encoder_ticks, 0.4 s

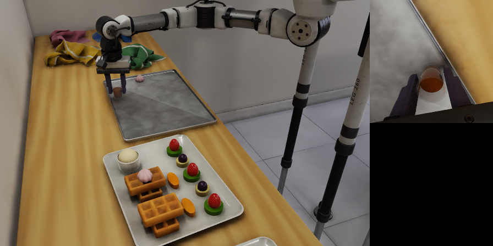R joints 50 87 -87 71 -94 92 -58, 847 -157 36, 0 0 -100, 98 -18 0, 37. Torso joints 636. Base. Camera 799 929 583, -15 -82 -55, -98 19 -2
2616,3039,1058,2857,980,3095,1383,37,636,0,0,2048

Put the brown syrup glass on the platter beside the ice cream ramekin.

2614,3053,1067,2874,991,3109,1402,35,636,0,0,2048
